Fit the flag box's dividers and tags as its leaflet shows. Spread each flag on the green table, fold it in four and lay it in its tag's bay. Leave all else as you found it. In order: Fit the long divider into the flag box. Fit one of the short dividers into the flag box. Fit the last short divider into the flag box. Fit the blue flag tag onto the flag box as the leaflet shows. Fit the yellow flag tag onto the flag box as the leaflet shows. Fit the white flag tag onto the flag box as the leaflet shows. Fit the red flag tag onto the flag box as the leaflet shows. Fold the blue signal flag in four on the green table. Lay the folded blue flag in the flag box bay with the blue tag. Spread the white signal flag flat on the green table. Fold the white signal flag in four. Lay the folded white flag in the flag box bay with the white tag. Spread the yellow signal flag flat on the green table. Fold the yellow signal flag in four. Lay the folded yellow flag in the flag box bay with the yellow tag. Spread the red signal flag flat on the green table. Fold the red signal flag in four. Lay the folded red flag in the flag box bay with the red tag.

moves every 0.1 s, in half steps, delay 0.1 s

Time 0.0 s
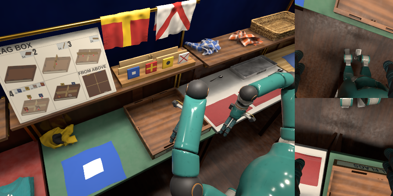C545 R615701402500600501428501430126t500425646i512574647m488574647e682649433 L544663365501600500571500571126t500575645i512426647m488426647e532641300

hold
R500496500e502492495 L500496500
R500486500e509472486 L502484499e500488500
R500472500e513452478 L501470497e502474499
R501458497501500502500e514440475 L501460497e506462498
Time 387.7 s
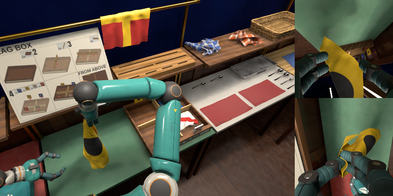C545 R445653371481593532546537419000t500495646i512502647m488507647e523621376 L404708346564556553452474584049t500534645i512467647m488467647e331660250

hold
hold
hold
hold
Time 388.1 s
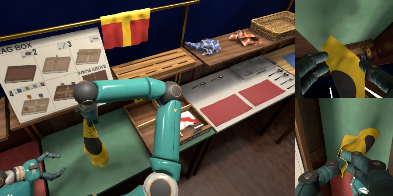C545 R445653371481593532546537419000t500495646i512502647m488507647e523621376 L404708346564556553452474584049t500534645i512467647m488467647e331660250

hold
hold
hold
hold
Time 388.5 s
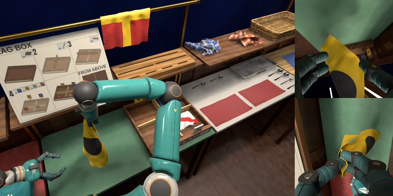C545 R445653371481593532546537419000t500495646i512502647m488507647e523621376 L404708346564556553452474584049t500534645i512467647m488467647e331660250

hold
hold
hold
hold
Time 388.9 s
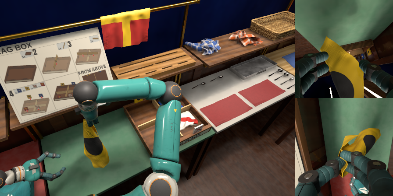C545 R445653371481593532546537419000t500495646i512502647m488507647e523621376 L404708346564556553452474584049t500534645i512467647m488467647e331660250

hold
hold
hold
hold
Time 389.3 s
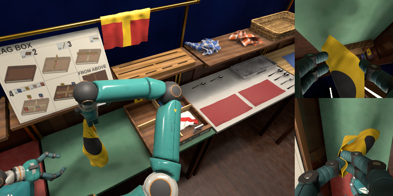C545 R445653371481593532546537419000t500495646i512502647m488507647e523621376 L404708346564556553452474584049t500534645i512467647m488467647e331660250

hold
hold
hold
hold
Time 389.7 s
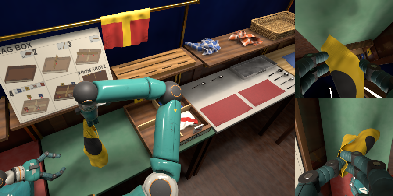C545 R445653371481593532546537419000t500495646i512502647m488507647e523621376 L404708346564556553452474584049t500534645i512467647m488467647e331660250

hold
hold
hold
hold
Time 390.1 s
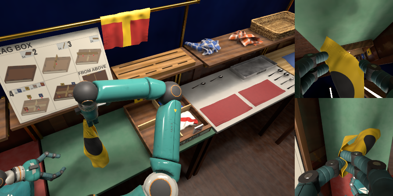C545 R445653371481593532546537419000t500495646i512502647m488507647e523621376 L404708346564556553452474584049t500534645i512467647m488467647e331660250

hold
hold
hold
hold
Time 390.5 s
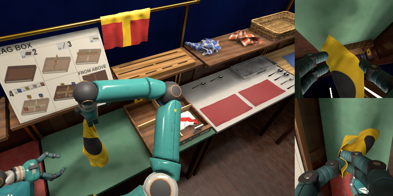C545 R445653371481593532546537419000t500495646i512502647m488507647e523621376 L404708346564556553452474584049t500534645i512467647m488467647e331660250

hold
hold
hold
hold
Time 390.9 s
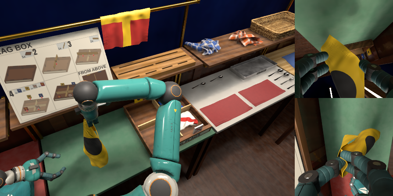C545 R445653371481593532546537419000t500495646i512502647m488507647e523621376 L404708346564556553452474584049t500534645i512467647m488467647e331660250

hold
hold
hold
hold
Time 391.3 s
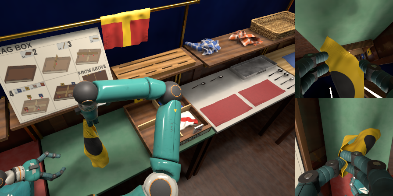C545 R445653371481593532546537419000t500495646i512502647m488507647e523621376 L404708346564556553452474584049t500534645i512467647m488467647e331660250

hold
hold
hold
hold
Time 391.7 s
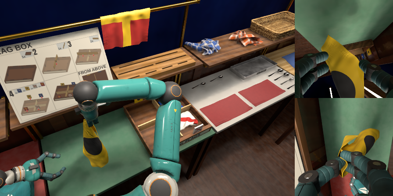C545 R445653371481593532546537419000t500495646i512502647m488507647e523621376 L404708346564556553452474584049t500534645i512467647m488467647e331660250

hold
hold
hold
hold
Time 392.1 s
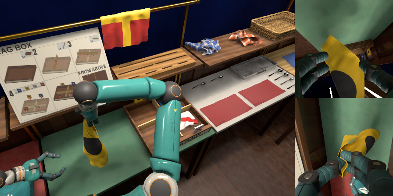C545 R445653371481593532546537419000t500495646i512502647m488507647e523621376 L404708346564556553452474584049t500534645i512467647m488467647e331660250

hold
hold
hold
hold
